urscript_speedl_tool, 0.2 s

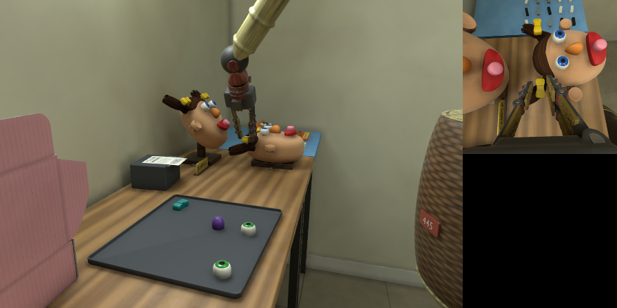R 51 234 1147, 15 88 46, 95 -1 -30, 32. Camera 360, 0 26 97, 100 0 0

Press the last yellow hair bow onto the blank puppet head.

speedl(in_tool([0.017, -0.002, -0.030, 0.00, 0.00, 0.00]), a=5)
rq_move(194)
